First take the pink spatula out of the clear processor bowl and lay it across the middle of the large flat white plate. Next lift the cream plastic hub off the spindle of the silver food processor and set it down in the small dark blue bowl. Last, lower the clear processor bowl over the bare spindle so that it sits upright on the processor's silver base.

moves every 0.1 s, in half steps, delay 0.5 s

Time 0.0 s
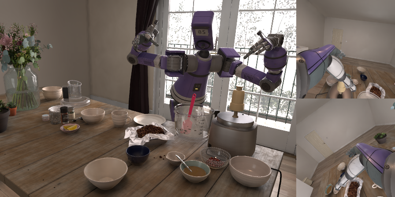C516 R495517575535541416408498461096t515488623i521606624m504606625r487607622e473544678 L620522536421559484513541590096t515512623i521394624m504394625r487393622e683569596

hold
Rm500498500
Ri498500500m500481499r500489501
Ri496500500m500456485r500458494
Ri495500500m502445462r502437467
Rm502460457r503450448
Ri498500500m502483470r502479458
Rr501497480
Rm500499494r500499493
Ri500499500m500500495r500500495
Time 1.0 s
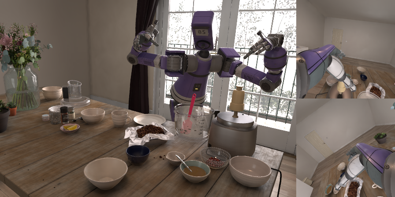C516 R495517575535541416408498461080t515488623i517606624m504560608r488561613e473544678 L620522536421559484513541590096t515512623i521394624m504394625r487393622e683569596

R501500488501496502500t500506501i500494501
R505500470500490504500t500511501i500489501
R508502446499480507500t500512501i500486501
R511502426499472512500t500513500i500486500
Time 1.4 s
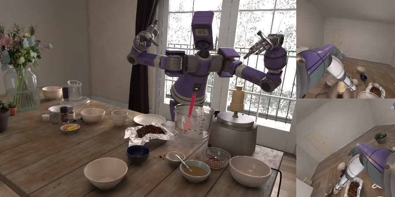C516 R495517575535541416408498461071t515488623i515605624m506543579r490540571e473544678 L620522536421559484513541590096t515512623i521394624m504394625r487393622e683569596

R513500412500468513500t500512500i500494500
R515500404500466513500t500506500i500495500
R515502404498466514500
R516504409498464514500t500508500i500490500m500500499r500500498
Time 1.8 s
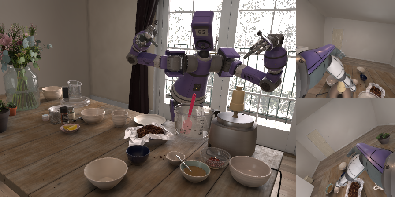C516 R496517570540542418411495454055t515498624i516593625m506543574r490540566e471543674 L620522536421559484513541590096t515512623i521394624m504394625r487393622e683569596

R517506412498464514500t500502500i500499500m501500500r500500499e486506408
R519506416498464514500t500508500i500493500m500500499e490510404
R519508420498466514500t500498500i500503500m500500501r500500501
R521510424498464514500
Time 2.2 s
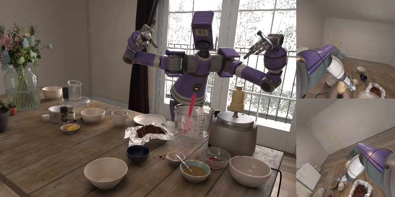C516 R499517551554547430425488435041t515508624i516585625m506543574r490540566e465541657 L620522536421559484513541590096t515512623i521394624m504394625r487393622e683569596

R522514430499464516500
R522514439499466516500
R525518444499464516500
R528520449498464514500
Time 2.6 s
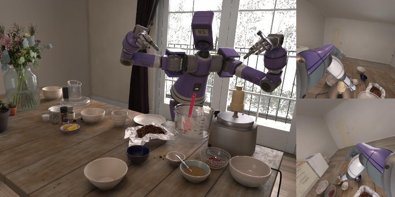C516 R503518534565553445446481418032t515514624i516579625m506543574r490540565e463543638 L620521536421559484513541590096t515512623i521394624m504394625r487393622e683569596

R529524456498464514500
R529526465498466514500
R533530472499464516500
R535534480499464516500
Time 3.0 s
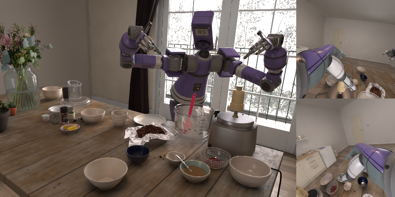C516 R508522522570560463471477407038t515510624i515583625m506543575r490540566e465545621 L620522536421559484513541590096t515512623i521394624m504394625r487393622e683569596

R536536488499464516500
R537538494498464514500
R538540500500464513500
R540546508501464515500
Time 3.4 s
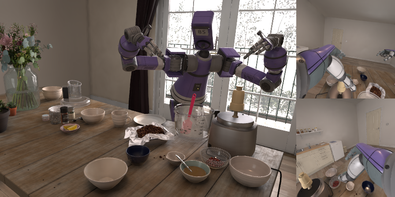C516 R513527515572567479495475403038t515510624i515583625m506543575r490540566e468546610 L620522536421559484513541590096t515512623i521394624m504394625r487393622e683569596

R542548516499464516500
R543550523499464516500
R545552531501464515500
R548556536501464515500e507512492
